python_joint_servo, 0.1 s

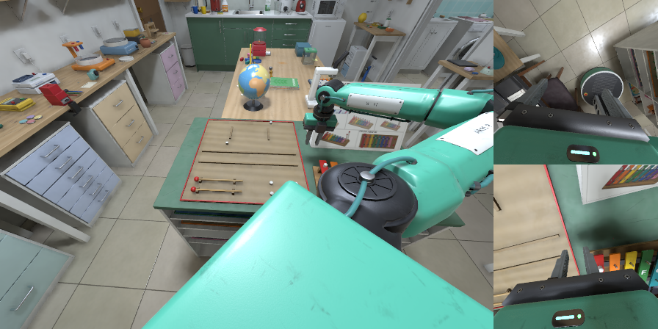R joints 76 115 -87 114 -88 79 52, 288 -649 108, -1 0 -100, -80 -60 0, 29. L joints -7 115 18 114 117 -90 29, 443 445 319, 0 0 -100, 0 -100 0, 110. Torso joints 570. Base. Head -46 48. Camera 107 -58 580, 46 -48 -75, -72 -69 0
right.servo_j([1.325, 2.005, -1.515, 1.984, -1.542, 1.383, 0.909])
right.gripper.move(0.029)
left.servo_j([-0.116, 2.004, 0.322, 1.985, 2.041, -1.564, 0.509])
left.gripper.move(0.110)
torso.move(0.570)
base.move(0.000, 0.000, 0.000)
head.move(-0.808, 0.840)

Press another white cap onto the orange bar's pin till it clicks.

right.servo_j([1.304, 1.874, -1.473, 1.849, -1.540, 1.402, 0.907])
left.servo_j([-0.114, 2.003, 0.321, 1.986, 2.041, -1.566, 0.510])
